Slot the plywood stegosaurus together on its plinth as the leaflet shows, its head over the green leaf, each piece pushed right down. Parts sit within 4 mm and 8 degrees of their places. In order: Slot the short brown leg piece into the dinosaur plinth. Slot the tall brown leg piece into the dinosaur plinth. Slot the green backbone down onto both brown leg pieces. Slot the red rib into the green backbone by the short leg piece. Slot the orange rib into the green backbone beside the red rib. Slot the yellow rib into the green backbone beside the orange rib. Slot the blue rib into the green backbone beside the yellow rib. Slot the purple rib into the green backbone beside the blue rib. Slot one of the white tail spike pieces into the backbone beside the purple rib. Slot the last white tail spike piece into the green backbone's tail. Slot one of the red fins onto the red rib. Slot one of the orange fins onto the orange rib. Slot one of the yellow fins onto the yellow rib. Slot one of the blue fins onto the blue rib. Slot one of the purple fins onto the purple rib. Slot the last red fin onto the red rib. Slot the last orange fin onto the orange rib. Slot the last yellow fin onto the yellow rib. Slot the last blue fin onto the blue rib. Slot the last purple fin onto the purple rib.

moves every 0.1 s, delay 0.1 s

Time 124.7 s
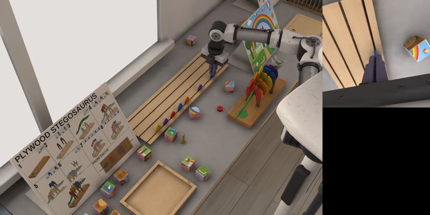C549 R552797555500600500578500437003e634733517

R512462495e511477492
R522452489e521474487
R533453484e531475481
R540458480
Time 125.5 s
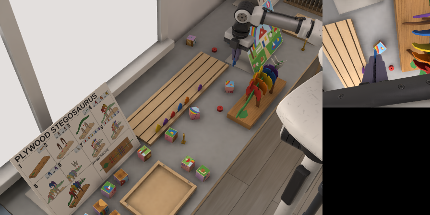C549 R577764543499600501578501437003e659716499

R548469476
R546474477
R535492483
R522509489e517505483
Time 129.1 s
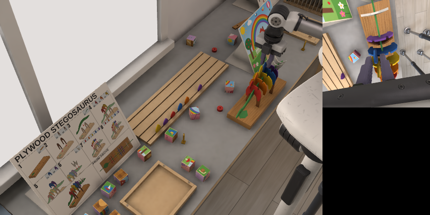C549 R600761531500600500578500437018e676719484

R478482507e482485514
R461493512e470486526
R453509512
R452521508
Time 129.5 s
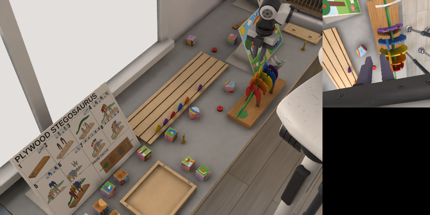C549 R587758535500600500578500437018e666714493

R453527505
R453528503
R454529500e466506525
R454529499e465506523
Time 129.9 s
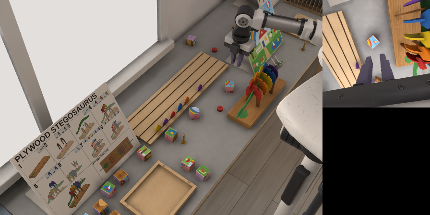C549 R567770537500600500578500437018e651717505

R454530499
R455531499
R456532499
R458531499
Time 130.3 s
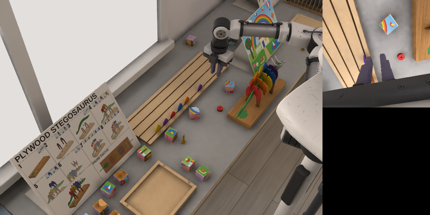C549 R547783536500600500578500437018e635723515

R467527500e469511512
R477521501
R489511501
hold
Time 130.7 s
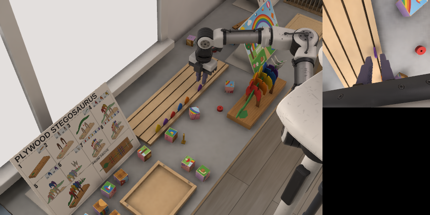C549 R536792536500600500578500437018e625727519

hold
hold
R500510500
R500519500
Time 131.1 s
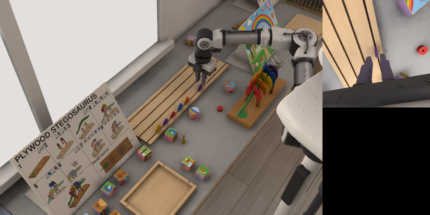C549 R537795537500600500578501437018e625728519

R500519500
R500511500
R500505500
hold
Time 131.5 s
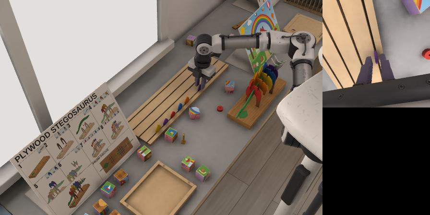C549 R537799537500600500578501437018e625731519

hold
R500499500500500500482
hold
R500500500
hold
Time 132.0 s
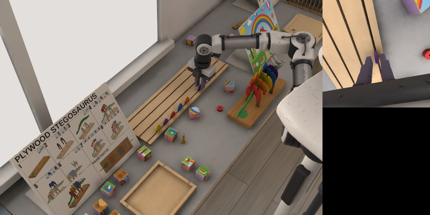C549 R536799537500600500578501437017e625731519

hold
hold
hold
hold
R500490500
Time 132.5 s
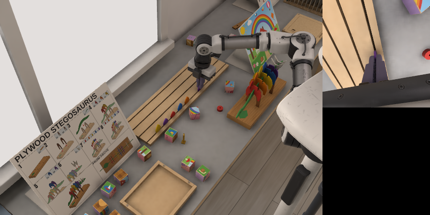C549 R537799537500600500578500437003e625731519

R503477500e504485496
R515463501
R530454501
R542455501
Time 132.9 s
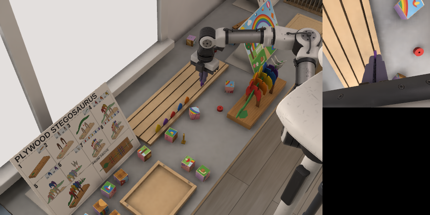C549 R543785537499600501578501437003e632723516

R549460501e542481479
R552465501e543481475
R554468501
R555470502
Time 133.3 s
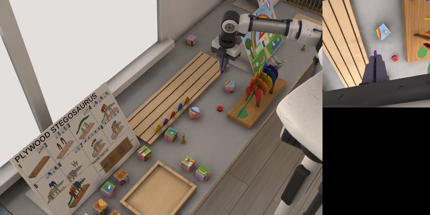C549 R565769537499600501578501437003e650716506

R556470502
R556471502
R557472502500500499500e533494468
R558477502e531496467
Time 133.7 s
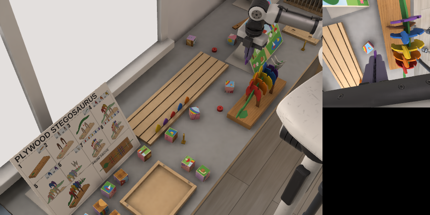C549 R589757538499600501578501437003e666714492

R555484501e528500469
R538504501
R518521501
R505520500
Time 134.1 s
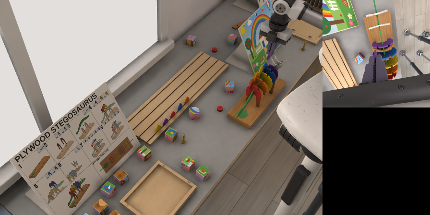C549 R605757538500600500578500437003e676717483

R501507500
hold
hold
R500501500
R500503500
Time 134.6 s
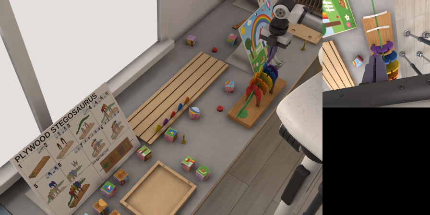C549 R606759538500600500578500437003e676718483

R500505500
R500506500
R500506499
R500505499
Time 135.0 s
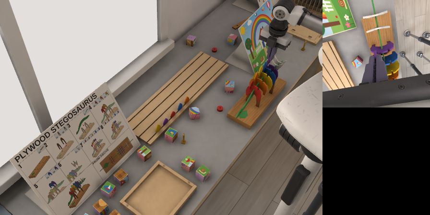C549 R606761538500600500578500437003e677720483

R500505500
R500506500
R500506500
R500506500
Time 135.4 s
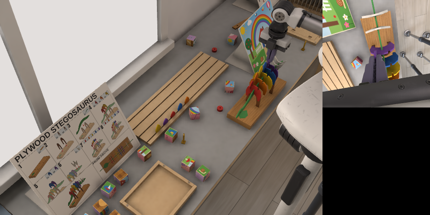C549 R606763538500600500578500437003e677721483

R500506500
R500506500
R500504500
hold
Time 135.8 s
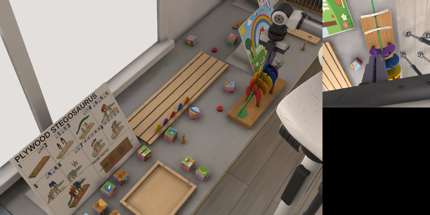C549 R606766538500600500578500437003e677722484

hold
R500500500500500500515
hold
hold
hold
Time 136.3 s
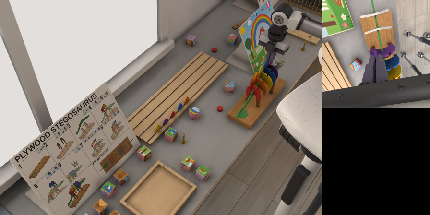C549 R606766538500600500578500437017e677722484

hold
R500493500e498493499
R500482500e497488498
R489474496e492485503
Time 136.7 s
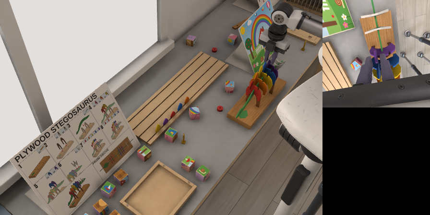C549 R606763538500600500578500437018e677720483

R471472489e484481510
R457481483e478481516
R451495480e475486520
R449508479e474491522
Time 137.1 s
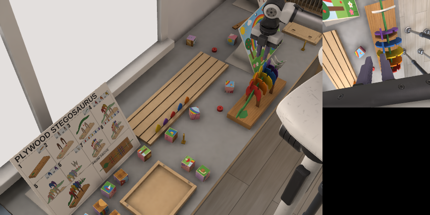C549 R590755531500600501578500437018e668712489

R449516479e472494523
R450519479e470508530
R450520480e467515533
R450521480
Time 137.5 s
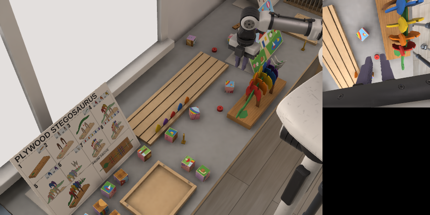C549 R568762523500600501578500437018e655714501

R450521480
R451521480500500500500
R451521480
R451522480e452500517
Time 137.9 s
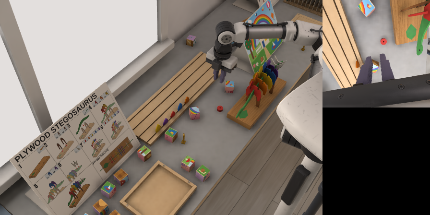C549 R544773513501600500578500437018e637715512

R451522480
R451522481
R451523481
R452524481e448509507
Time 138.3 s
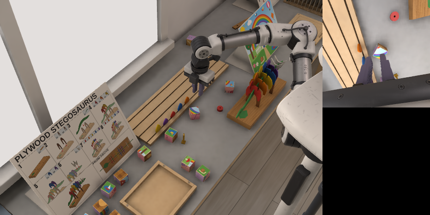C549 R525781506501600500578500437018e615718518

R452524480e447508503
R458523483
R468521487
R482514493
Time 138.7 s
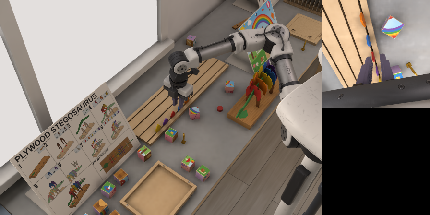C549 R508791499501600500578500437018e595722518

R493506497
hold
hold
R499510501
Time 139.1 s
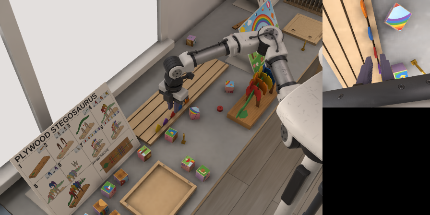C549 R506793498500600500578500437018e593723519

R499519501500500501500
R499518501
R500511501
R500505500
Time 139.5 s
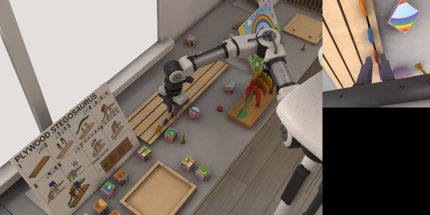C549 R505799499499600500578501437018e593727519

hold
hold
R500500500500500500482
hold
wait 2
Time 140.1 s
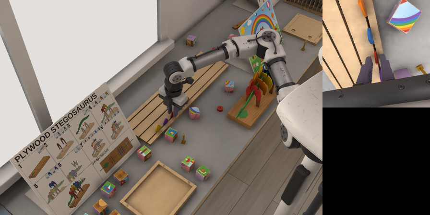C549 R505800498499600500578501437014e593727519

hold
hold
hold
hold
R500489500e501491498
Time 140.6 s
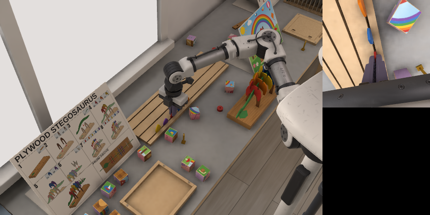C549 R506800498500600500578501437003e593727519

R503477500e505485497
R515464501e518480497
R529459502e532478497
R542461503e544478496
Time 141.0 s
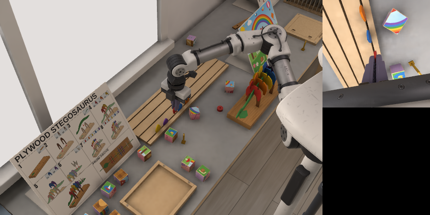C549 R514784499499600501578501437003e600719518

R549468502
R553475501e554494495
R556479501e555509496
R557481501e557510492
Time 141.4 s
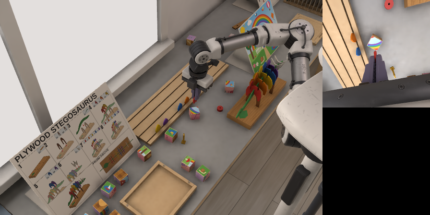C549 R534775499499600501578501437003e623717516

R557482502
R557482502
R557482503
R557483505e556499468
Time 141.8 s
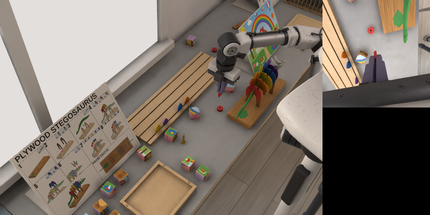C549 R558767500499600501578501437003e648719508

R557485507e555500463
R557486510
R555489512e545514464
R545498511500499499500e535509467
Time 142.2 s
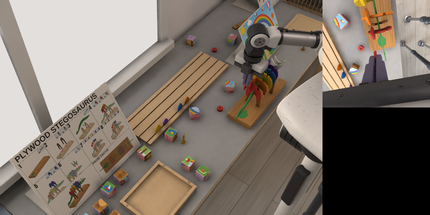C549 R582761504499600501578501437003e670722492

R532507509e525508475
R516508506
hold
hold
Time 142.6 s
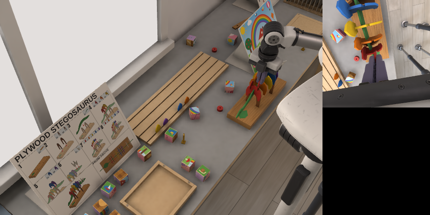C549 R591763506500600501578500438003e677724485

R500500500
hold
R500502500
R500504500
R500506500
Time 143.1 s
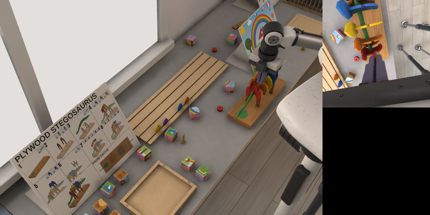C549 R591763506500600501578500438003e677724485

R500506500
R499506500
R499505500
R500506500
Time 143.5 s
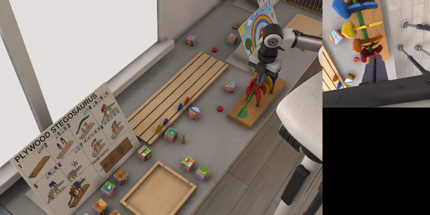C549 R590766506500600501578500438003e677726486

R500506500
R500506500
R500505500
R500505500
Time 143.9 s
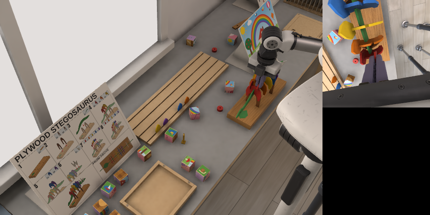C549 R590768506500600501578500438003e677727486

R500504500
hold
hold
hold
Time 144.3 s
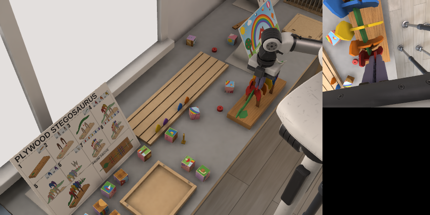C549 R590770506500600501578500438003e677728486

hold
hold
R500500500500500500515
hold
hold
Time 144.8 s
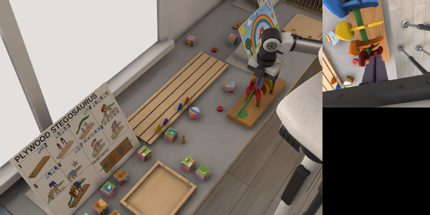C549 R590770506500600501578500438003e677728486

hold
hold
hold
hold
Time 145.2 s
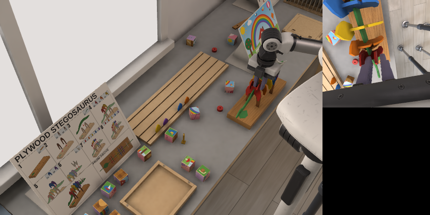C549 R590770506500600501578500438018e677728486

R500493500
R500482500
R487478502
R466482505
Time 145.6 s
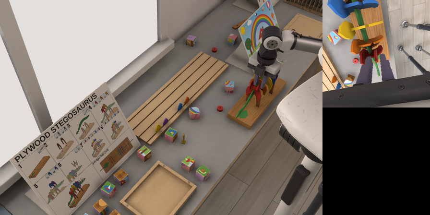C549 R590765507500600501578500438018e675724487

R451495508e459478534
R448509508
R449518508
R449522508
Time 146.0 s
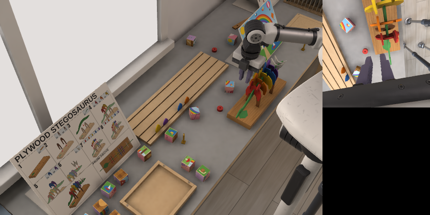C549 R567765510500600501578500438018e657718502

R449524508
R450525508
R451526508e453507522
R451527508e453506518
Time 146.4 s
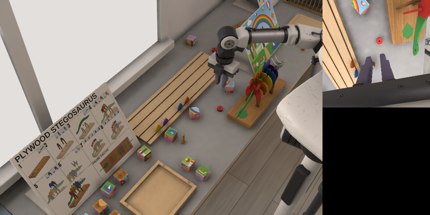C549 R546776514501600500578500438018e636719513

R451528508500501501500
R452528507
R459527506
R468524505
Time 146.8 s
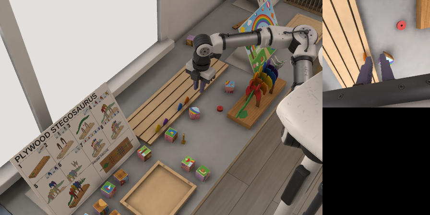C549 R528786516500600500578500437018e616725519

R481517504
hold
hold
R500500500
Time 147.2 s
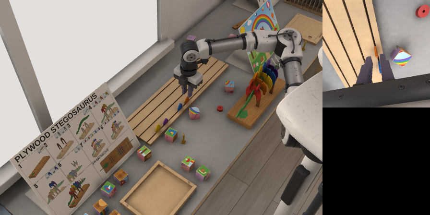C549 R521791517500600500578500437018e612727520

hold
hold
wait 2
R499510500
R499520500
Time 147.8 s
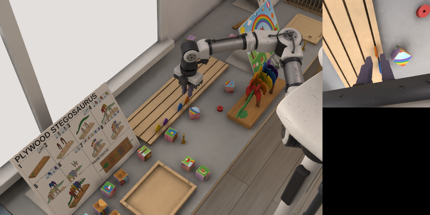C549 R521793518500600501578501437018e612728521

R500519500e498505501
R501511500e499501500
R500504500e500501500
R500502500
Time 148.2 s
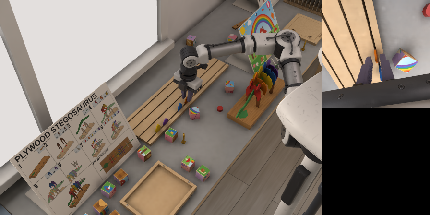C549 R521798517500600500578501437018e611730521

hold
R500500500500499500482
hold
hold
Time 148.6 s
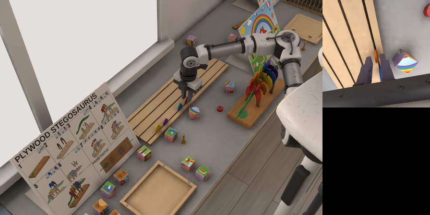C549 R521798518500600500578501438018e611730521

hold
hold
hold
hold
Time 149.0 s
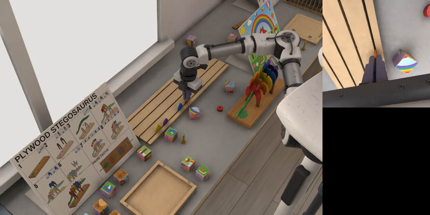C549 R521798517500600500578500438003e611730521

hold
R500489500
R501477500
R512465499
R526459498e526478493
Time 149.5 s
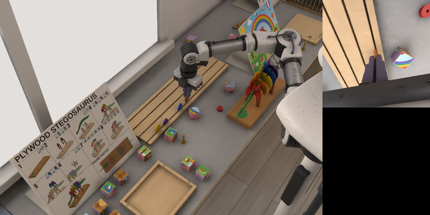C549 R523790517500600501578501438003e614727520

R536459496e536477490
R542464495e541480487
R545469494
R548471493
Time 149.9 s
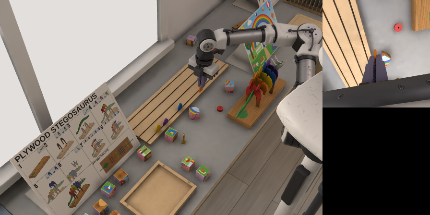C549 R540774515499600501578501438003e631718515

R549472492
R549474493
R549475494
R550475494
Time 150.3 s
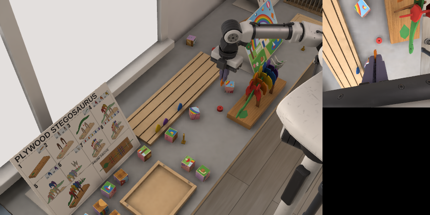C549 R561762512499600501578501438003e651716505

R551475496
R552478498e541502468
R553488502
R552499504e538507463
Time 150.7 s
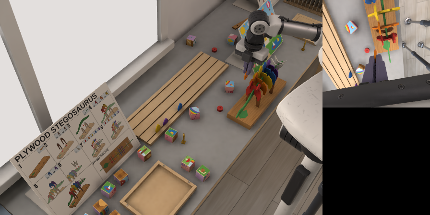C549 R583754511499600501578501438003e669718492

R541510505500501499500e531502465
R527515504e520503476
R513511503e510504489
hold
